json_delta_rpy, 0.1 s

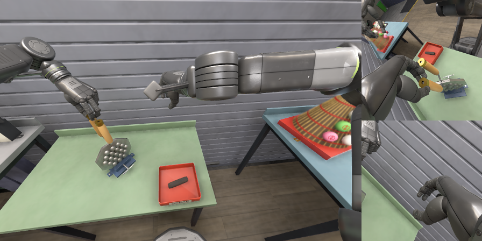R 451 0 404, 36 19 -91, 85 33 41, 30, tips 15 24 125, 24 69 125, 6 69 125, -10 40 66, -22 39 59. L 494 296 326, 0 -1 -100, 44 90 0, 17, tips 18 -30 124, 24 -63 125, 6 -61 125, -10 -42 56, -22 -42 51. Base. Camera 100 -7 625, 74 -8 -67, -10 -100 1

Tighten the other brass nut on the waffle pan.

{"left": {"position": {"x": -0.1, "y": 0.4, "z": -0.7}, "rotation": {"roll": 0.1, "pitch": -0.1, "yaw": 0.4}, "grip": 0.02, "thumb": {"thumb_x": 0.8, "thumb_y": 4.9, "thumb_z": 3.0}, "index": {"index_x": 0.4, "index_y": -3.5, "index_z": 0.9}, "middle": {"middle_x": -0.2, "middle_y": -1.8, "middle_z": 0.7}}}
